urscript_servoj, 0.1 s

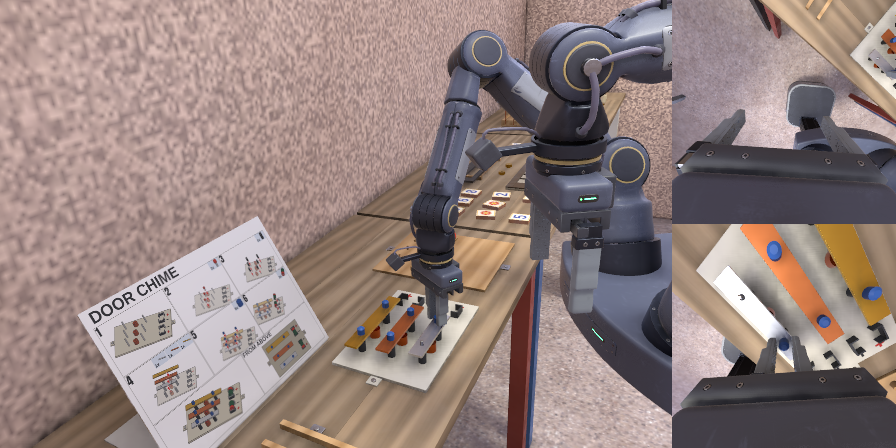R joints -6 48 9 109 -47 37 29, 423 -100 55, 0 0 -100, 42 -91 0, 21. L joints -11 -4 -10 102 -21 83 3, 350 303 359, 0 0 -100, 0 -100 0, 110. Torso joints 584. Base. Camera 561 829 651, 5 -92 -38, -100 -1 -9
servoj([-0.1019, 0.8408, 0.1625, 1.9107, -0.8250, 0.6506, 0.5066]) # right
rq_move(206) # right
servoj([-0.1849, -0.0641, -0.1755, 1.7734, -0.3644, 1.4439, 0.0588]) # left
rq_move(0) # left
set_torso([0.584])
set_base([0.000, 0.000, 0.0000])

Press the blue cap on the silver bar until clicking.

servoj([-0.1000, 0.8149, 0.1772, 1.9134, -0.8067, 0.6745, 0.4921]) # right
rq_move(188) # right
